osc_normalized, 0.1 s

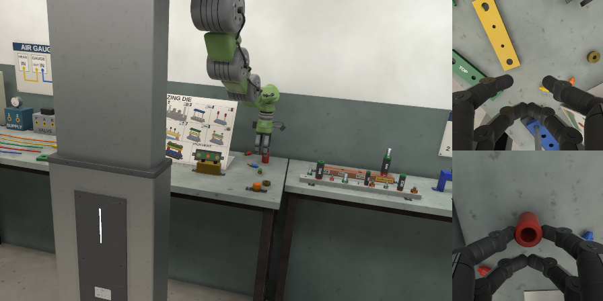R 619 -300 46, 0 0 -100, -100 3 0, 24, tips 18 -19 147, 18 21 147, -18 6 142, -18 -7 143. L 440 408 187, 0 0 -100, 82 -57 0, 32, tips 18 24 146, 18 -24 146, -18 -6 146, -18 6 146. Base. Camera -866 -436 499, 94 19 -30, 22 -97 7

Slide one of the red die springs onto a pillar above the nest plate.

[-0.017, 0.010, 0.034, 0.000, 0.000, 0.000, 0.84, 0.000, 0.000, 0.000, 0.000, 0.000, 0.000, 0.000, 0.000, 0.000, 0.000, 0.000, 0.000, 0.000, 0.000, 0.000, 0.000, 0.000, 0.000, 0.49, 0.000, 0.000, 0.000, 0.000, 0.000, 0.000, 0.000, 0.000, 0.000, 0.000, 0.000, 0.000, 0.000, 0.000, 0.000]
